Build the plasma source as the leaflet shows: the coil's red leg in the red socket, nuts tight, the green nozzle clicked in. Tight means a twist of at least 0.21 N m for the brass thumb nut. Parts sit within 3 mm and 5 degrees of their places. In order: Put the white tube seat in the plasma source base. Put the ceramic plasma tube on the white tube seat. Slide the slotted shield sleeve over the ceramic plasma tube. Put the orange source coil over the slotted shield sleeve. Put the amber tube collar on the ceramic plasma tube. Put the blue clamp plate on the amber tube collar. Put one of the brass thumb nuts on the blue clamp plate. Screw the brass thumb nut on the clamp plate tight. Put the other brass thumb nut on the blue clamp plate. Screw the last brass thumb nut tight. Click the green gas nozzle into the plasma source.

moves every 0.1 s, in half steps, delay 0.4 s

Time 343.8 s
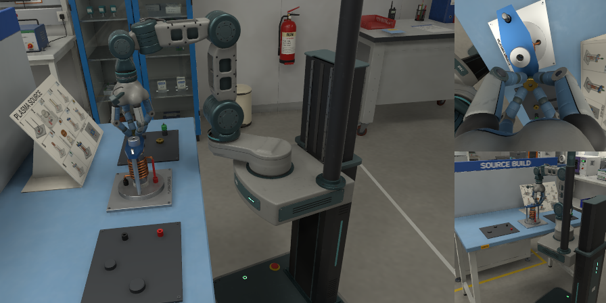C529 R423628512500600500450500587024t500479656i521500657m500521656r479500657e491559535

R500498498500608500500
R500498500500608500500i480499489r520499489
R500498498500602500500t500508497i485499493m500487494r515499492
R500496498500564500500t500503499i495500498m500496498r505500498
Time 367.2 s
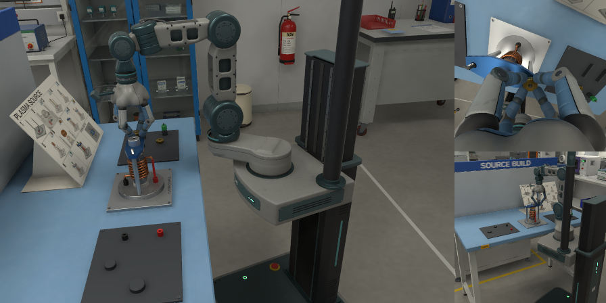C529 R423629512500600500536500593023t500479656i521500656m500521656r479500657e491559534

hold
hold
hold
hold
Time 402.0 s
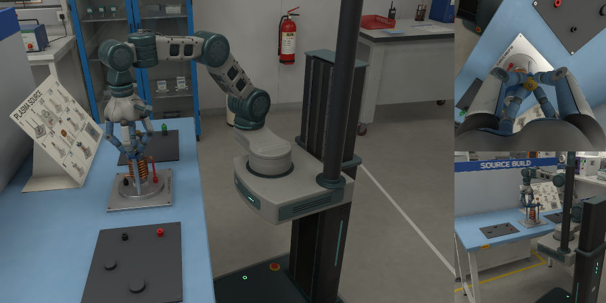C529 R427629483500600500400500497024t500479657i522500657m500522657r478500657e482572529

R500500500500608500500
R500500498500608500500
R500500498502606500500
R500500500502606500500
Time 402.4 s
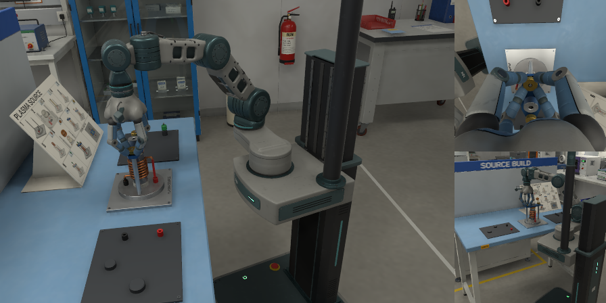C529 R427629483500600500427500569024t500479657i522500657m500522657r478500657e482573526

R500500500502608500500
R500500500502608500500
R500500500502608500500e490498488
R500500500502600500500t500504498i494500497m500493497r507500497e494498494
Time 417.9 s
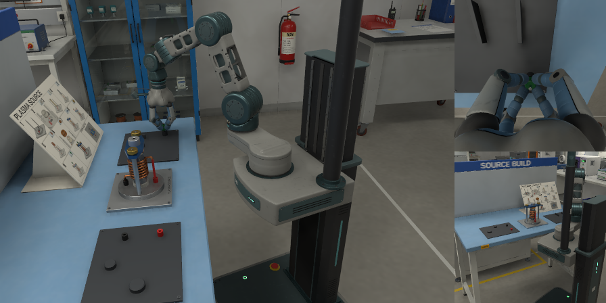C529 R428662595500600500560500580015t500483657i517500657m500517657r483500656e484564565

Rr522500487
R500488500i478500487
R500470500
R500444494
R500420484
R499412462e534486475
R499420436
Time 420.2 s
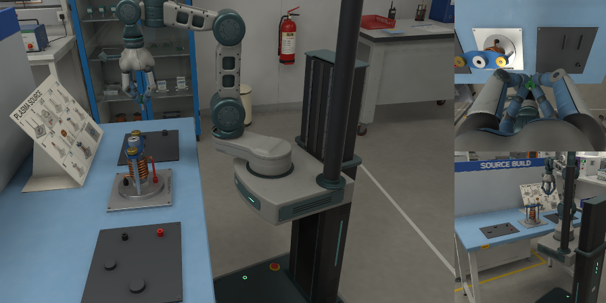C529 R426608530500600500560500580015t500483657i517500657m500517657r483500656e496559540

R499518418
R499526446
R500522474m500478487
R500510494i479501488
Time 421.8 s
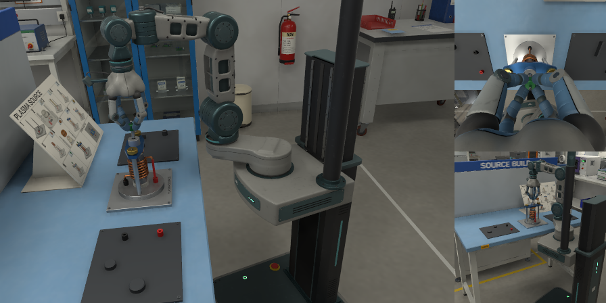C529 R425617498500600500560500580015t500483657i517500657m500517657r483500657e489559530

R500524500
R500526500
R500528500
R500522500
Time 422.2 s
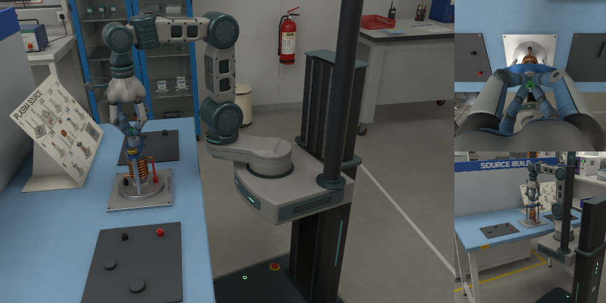C529 R425621498500600500560500580015t500483657i517500657m500517657r483500656e489559530

hold
hold
R500510500
R500506500
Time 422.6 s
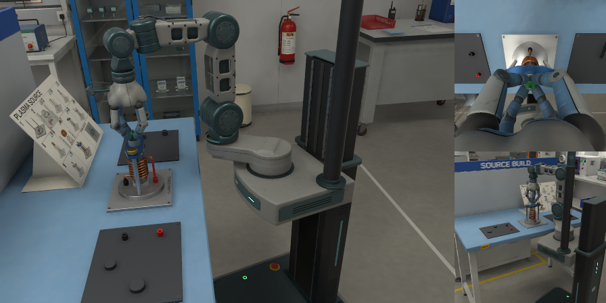C529 R425624498499600500560501580015t500483657i517500656m500517657r483500656e489559531

R500500500
R500496502
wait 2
Rt500511494i483500491m500483491r517500491
Rt500504498i494500497m500494497r506500497
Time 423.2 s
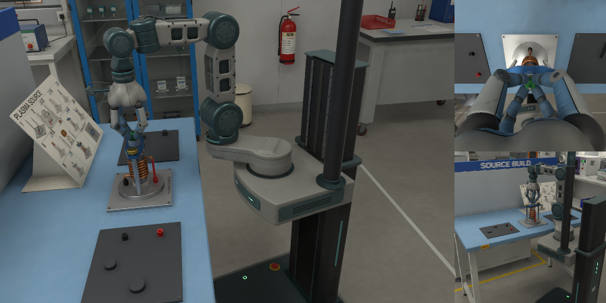C529 R425624498500600500560500580015t500483657i517500657m500517657r483500656e489559530

Rt500499500i501500500m500501500r499500500
Rt500497500i503500500m500503500r497500500
Rt500495500i505500500m500505500r495500500
Rt500493500i508500500m500507500r493500500
Ri506500500
hold
R500496498
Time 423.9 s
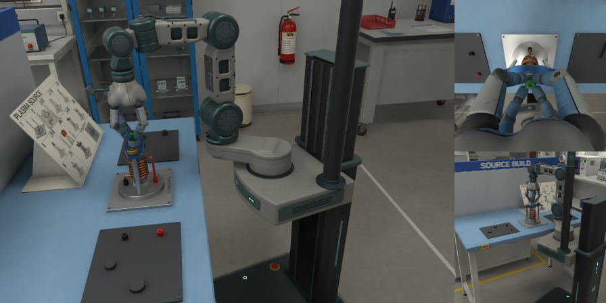C529 R425623498500600500560500580021t500480657i520500657m500520657r480500657e489559530

R500480498
R502458502
R504434510
R508422526
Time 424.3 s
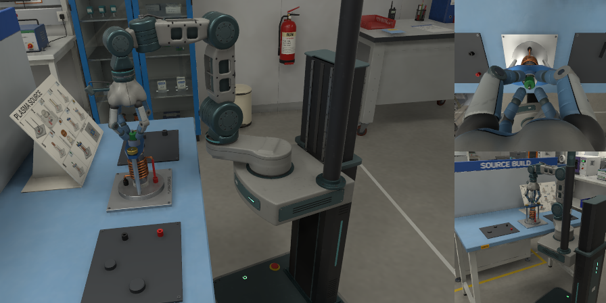C529 R425623498500600500560500580033t500474657i526500657m500526657r474500657e489559530

R517442558
R526470588
R532490605
R532498607
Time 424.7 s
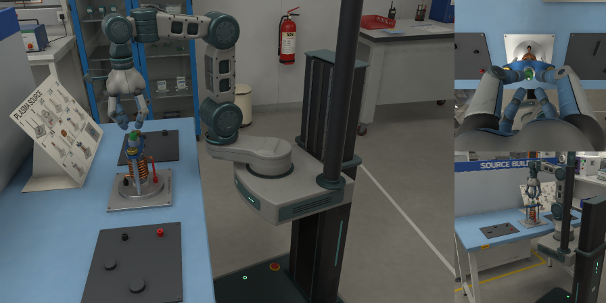C529 R426613499500600500560500580034t500473657i526500657m500526657r474500657e490559530

R534500605
R534500605e545502535
R532500601
R528500594
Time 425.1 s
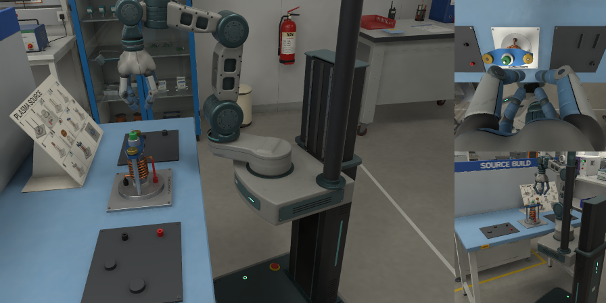C529 R431607517499600500560501580034t500473657i526500657m500526657r474500657e497559536

R521500572
R515500548
R506500524
R502500508
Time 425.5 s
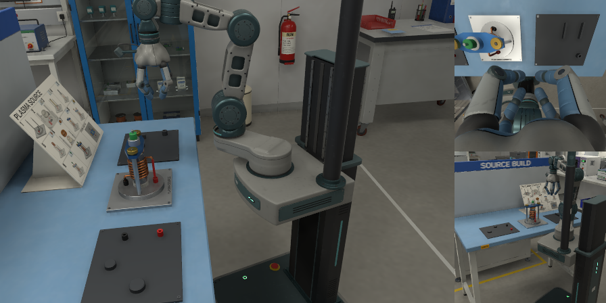C529 R438607539500600500560501580034t500473657i526500657m500526657r474500657e507560543

hold
hold
hold
hold
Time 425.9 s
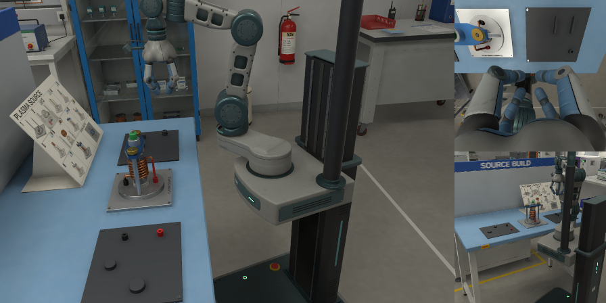C529 R441607548500600500560500580034t500473657i526500657m500526657r474500657e511560544

hold
hold
hold
hold
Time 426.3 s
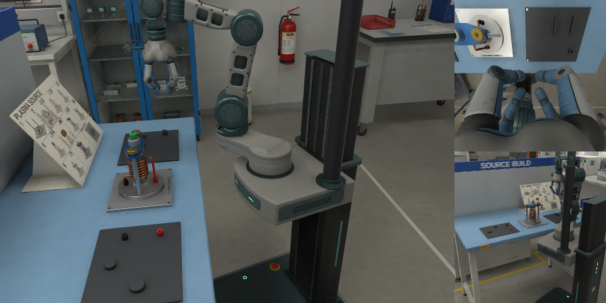C529 R441607548500600500560500580034t500473657i526500657m500526657r474500657e511560544

hold
hold
hold
hold
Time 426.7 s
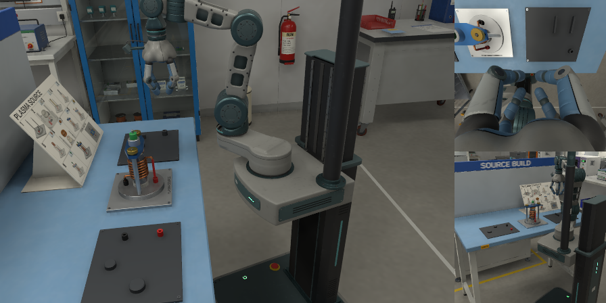C529 R441607548500600500560500580034t500473657i526500657m500526657r474500657e511560544

hold
hold
hold
hold
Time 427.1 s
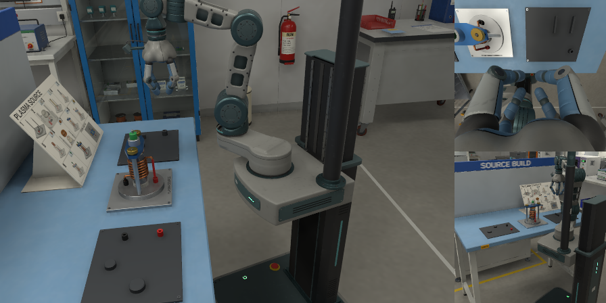C529 R441607548500600500560500580034t500473657i526500657m500526657r474500657e511560544

done
